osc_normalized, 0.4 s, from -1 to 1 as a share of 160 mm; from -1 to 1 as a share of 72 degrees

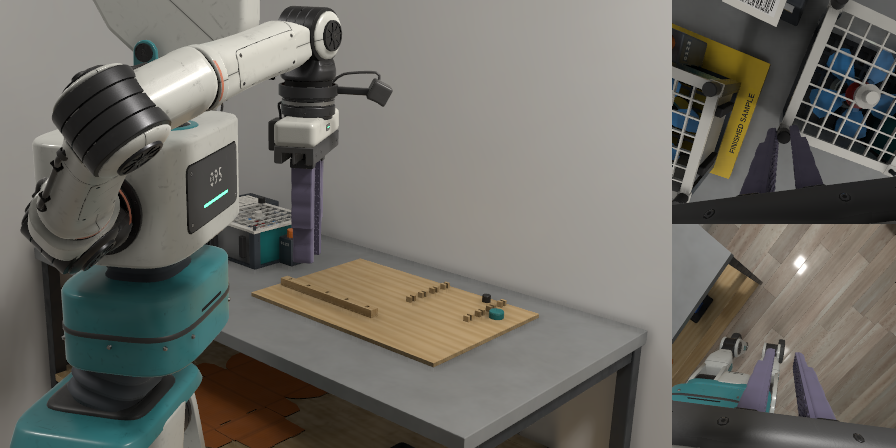R 329 -174 1189, 0 0 -100, 0 -100 0, 26. L -164 780 967, 0 0 -100, 100 -3 0, 17. Base. Camera 589 -1196 1521, -21 94 -27, 98 22 2

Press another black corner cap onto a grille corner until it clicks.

[0.000, 0.000, 0.000, 0.000, 0.000, 0.000, 0.60, 0.000, 0.000, -0.056, 0.002, -0.005, 0.000, 1.00, 0.000, 0.000, 0.000]
